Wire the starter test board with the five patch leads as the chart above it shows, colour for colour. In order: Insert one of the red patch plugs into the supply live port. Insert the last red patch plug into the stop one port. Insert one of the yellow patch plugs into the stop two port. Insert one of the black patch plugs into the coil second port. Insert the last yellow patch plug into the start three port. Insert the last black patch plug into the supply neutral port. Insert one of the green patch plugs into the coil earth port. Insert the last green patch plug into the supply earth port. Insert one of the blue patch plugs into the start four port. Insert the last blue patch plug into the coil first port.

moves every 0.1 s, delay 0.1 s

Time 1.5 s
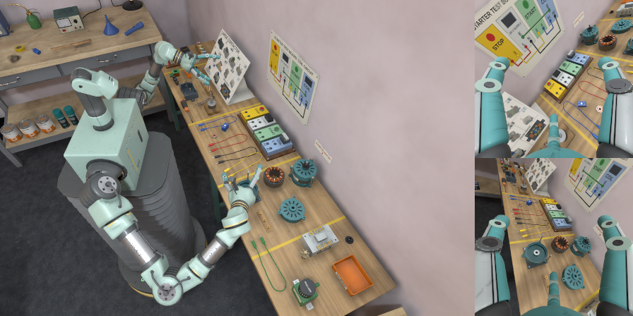C552 R506732399514534593597511481142t500418647i571541647m429541647e445741307 L466717546590541483483497402142t500582647i571459647m429459647e375750547

R499499499 L499498499
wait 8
Lt500499500i499501500m501501500
Lt500491500i492505500m508505500
L498498499t500488500i490506500m510506500
L498497499t500489500i490505500m510505500
Lt500492500i490505500m509505500
L499498499t500494500i490505500m510505500
Lt500495500i491506500m510506500
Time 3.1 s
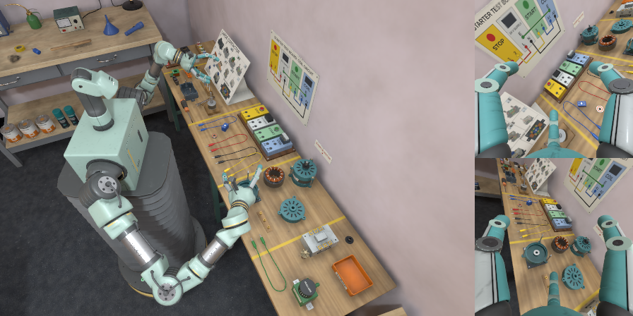C552 R506732399514534593597511481142t500418647i571541647m429541647e445741307 L466716546590541483483497402119t500568647i558466647m442466647e375750547

Lt500495500i491506500m509506500
Lt500493500i490506500m510506500
Lt500492500i490506500m510506500
L498498499t500491500i490506498m510506498
L498497498t500492500i490506493m510506493
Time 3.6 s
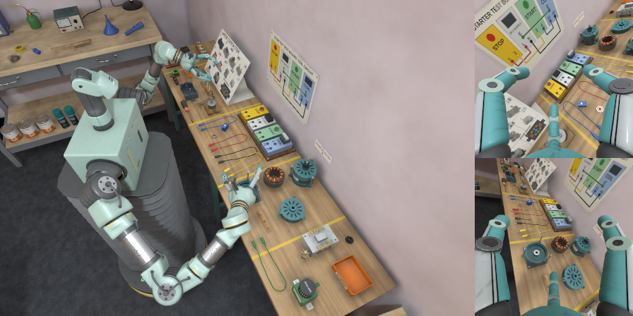C552 R506732399514534593597511481142t500418647i571541647m429541647e445741307 L466716546590541483483497402089t500558647i543475647m457475647e375750547

Lt500492500i490506489m510506489
Lt500491499i490506488m510506488
L498498499t500489493i490505492m510505492
Lt500488489i490505496m509505496
Lt500488488i494503499m506503499
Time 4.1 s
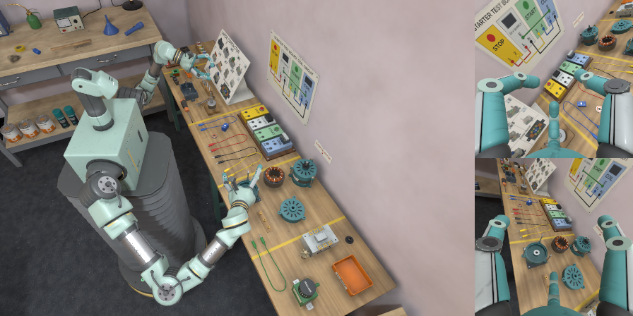C552 R506732399514534593597511481142t500418647i571541647m429541647e445741307 L466716546590541483483497402053t500543645i527485634m473485634e375750547

Lt500489492i496503500m505503500
Lt500491496i496502500m504502500 B506506503
Lt500494499i497502500m503502500 B516517509
Lt500495500 B527528516
Lt500496500 B532533519
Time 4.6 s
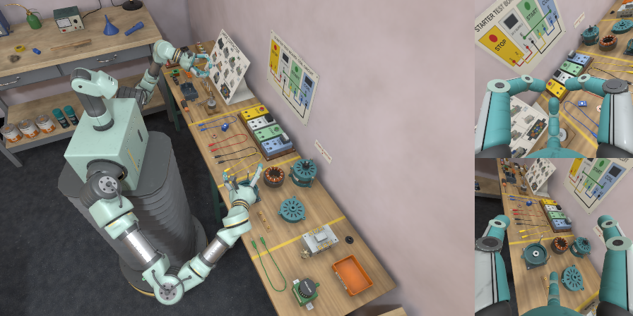C552 R507732401514534593598511482142t500418647i571541647m429541647e448741310 L465715548590541484484498401030t500526633i519489633m481489633e376750550

Lt500497499i499501499m501501499 B530531517
Lt500495498i495503497m505503497 B522522512
Lt500499500i499501500m501501500
Lt500497499i496502498m504502498
Lt500500501i502498502m498498502
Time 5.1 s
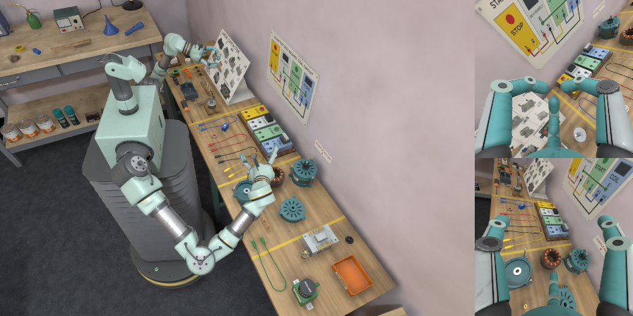C552 R523733424509535593598512487142t500418647i571541647m429541647e466741326 L475718569590541488488496401021t500520632i515491631m485491631e382750562

hold
hold
hold
Li501500500m499500500
hold
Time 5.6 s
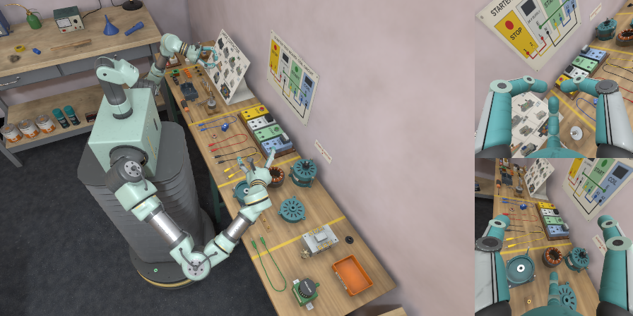C552 R521733420509534594598511486142t500418647i571541647m429541647e465741326 L472716565590541488488497401024t500520632i517490633m483490633e381750561

hold
hold
hold
hold
hold
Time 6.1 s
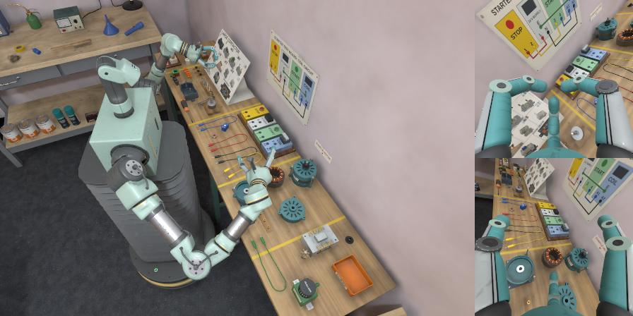C552 R520732420509534594598511486142t500418647i571541647m429541647e465741325 L472716565590541488488497401025t500520633i518490633m482490633e381750561

L500499499499500500500
L501500497498500501500
L502502494495500501500
L505504492493500502500
L508507490489500503500
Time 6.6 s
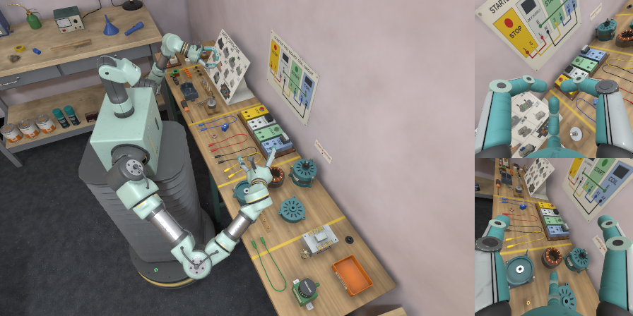C552 R520732421509534594598511486142t500418647i571541647m429541647e465741326 L473716565590541487488495401025t500520633i518490633m482490633e382750562

R499499499 L512509487487501504500
L514511484484501506500
L516512482482500507500
L517514479480500508500
L518516476478500510500
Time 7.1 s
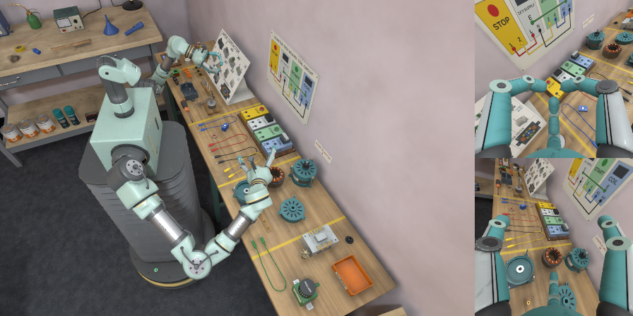C552 R520732421509534594598511486142t500418647i571541647m429541647e465741325 L478721559587544478489474404025t500520633i518490633m482490633e386751562

L519517472477500512500
L520518470475500514500
L521519467474499516500
L521520464473499518500
L521520460473498520500
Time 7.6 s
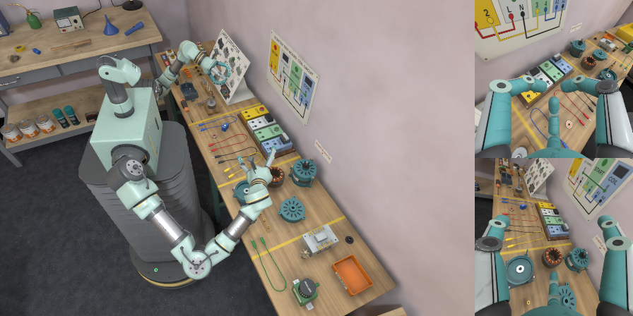C552 R520732421509534593598511486142t500418647i571541647m429541647e465741325 L487729548579549462497441419025t500520633i518490633m482490633e394752562

L520521458474498522500
L518521456474498525500
L516522454475497528500e530499499
L514522452476496530500e531497499
L512523452479495532500e530496499
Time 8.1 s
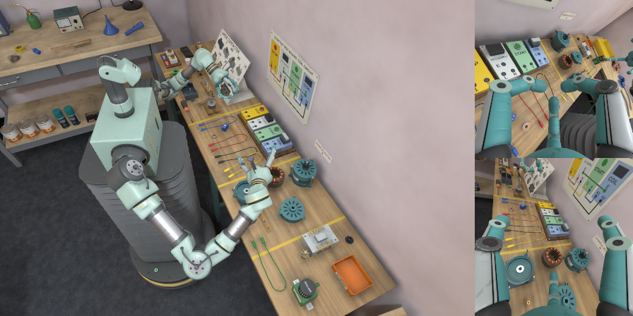C552 R520732421509534593598511486142t500418647i571541647m429541647e465741325 L495739529562554443524418448025t500520633i518490633m482490633e406754561

L509524452481494534500e532496497
L506524453483494536500e532495497
L503524453486492537500e532494497
L501525455489491539500e532492497
L497526457492490540500e532491497
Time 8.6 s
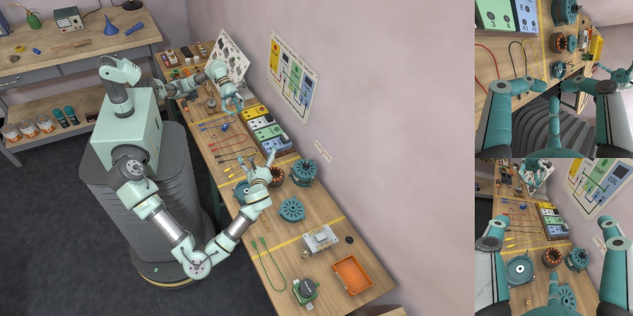C552 R520732421509534594598511486142t500418647i571541647m429541647e465741325 L499750508537562431568431474025t500520633i518490633m482490633e419752560

L494526461495489540500e531490496
L491527465498487540500e529489497
L489526469502486539500e529488496
L488527473505485539500e528486497
L486527477508484538500e528485496
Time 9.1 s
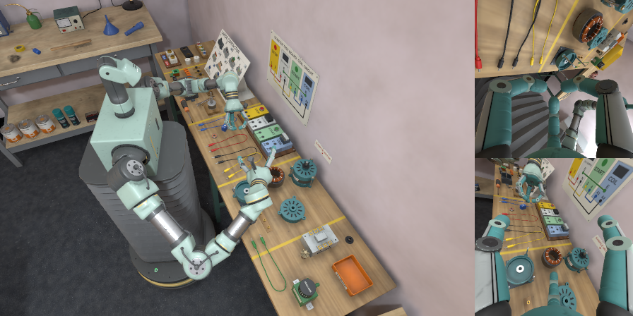C552 R520732421509534594598511486142t500418647i571541647m429541647e465741325 L496763492509571430598481493025t500520633i518490633m482490633e432748559

L485527483511483537500e525485497
L483526487513482535500e523485497
L483526492516482533500e522485497
L482525496517481531500e521484497
L483524501519481529500e520484497
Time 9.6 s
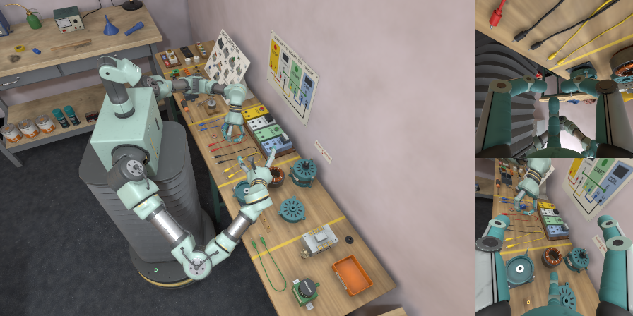C552 R520732421509534594598511486142t500418647i571541647m429541647e465741325 L489775484483579442592534519025t500520633i518490633m482490633e442741558

L483522505520481526500e518484498
L483520508521481524500e517484498
L484519510521481522500e515484498
L485517512521481520500e514485498
L486515514521482517500e513485498
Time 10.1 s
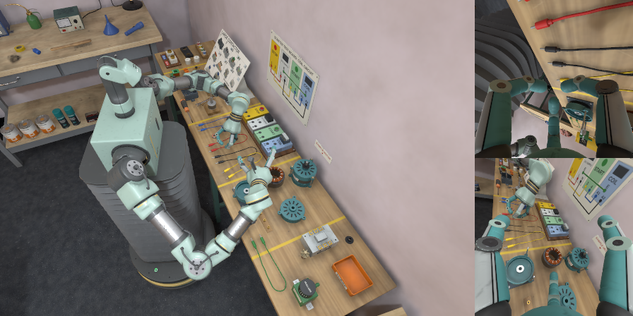C552 R520732421509534594598511486142t500418647i571541647m429541647e465741325 L482785487465584458563554555025t500520633i518490633m482490633e449734557

L487513515520483515500e512487498
L488511516519485513500e511487498
L489510516518486511500e509489498
L490508515517487510500e508490498
L491506513515488508500e507491498
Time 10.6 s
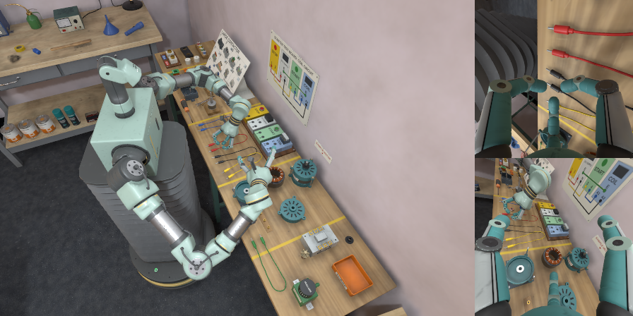C552 R520732421509534594598511486142t500418647i571541647m429541647e465741325 L476791494454585473534545583025t500520633i518490633m482490633e453729557

L492505512513490507500e507492498
L493504510511492505500e506494498
L495503509508494504500e505496498
L496501506506495503500e504495499
L497500504504497502500e503497499
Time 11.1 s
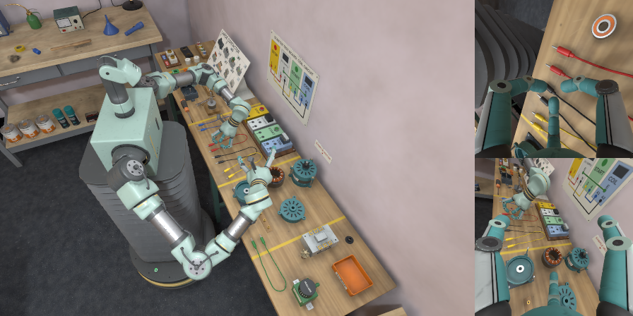C552 R520733421509534594598511486142t500418647i571541647m429541647e465741325 L473794499449584482517530594025t500520633i518490633m482490633e455725557

hold
hold
L499499500
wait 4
L499499500
hold
hold
L495506499500496500500
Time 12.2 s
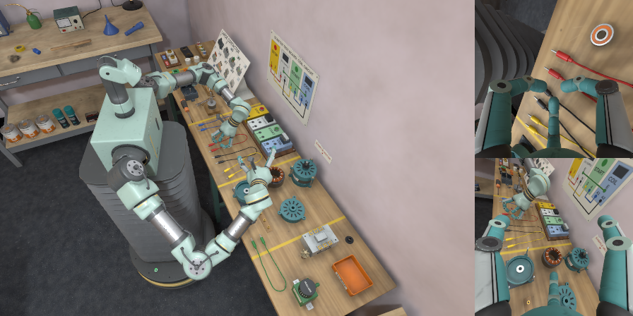C552 R520732421509534594598511486142t500418647i571541647m429541647e465741325 L473795500448584484514527595025t500520633i518490633m482490633e455725557

L490513498500492499500
L482522496500489499500
L479526494500489499500
L481525494500492500500
L487520495
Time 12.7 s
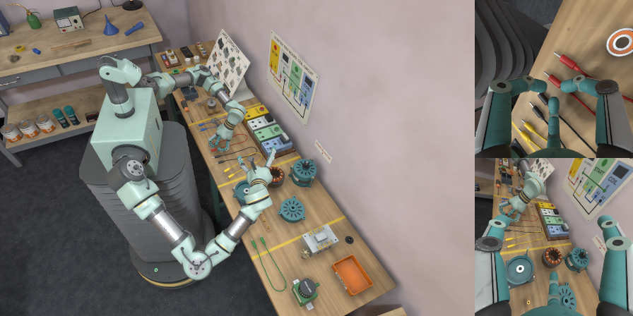C552 R520732421509534594598511486142t500418647i571541647m429541647e465741325 L468802499451584478503527596025t500520633i518490633m482490633e450729559

L494511497
hold
hold
hold
Lt500497500i497502500m502502500
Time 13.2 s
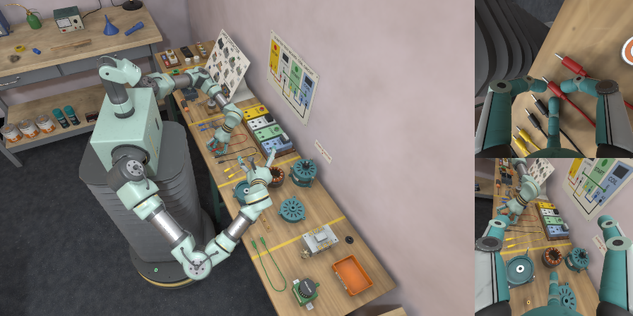C552 R520732421509534594598511486142t500418647i571541647m429541647e465741325 L466806498451584477501527596024t500520632i518490633m483490632e448732559

Lt500495500i496503500m504502500
Li496503500
Lt500496500i495502500m504502500
L498500500t500496500i495502500m504503500
Li500500499m504503500
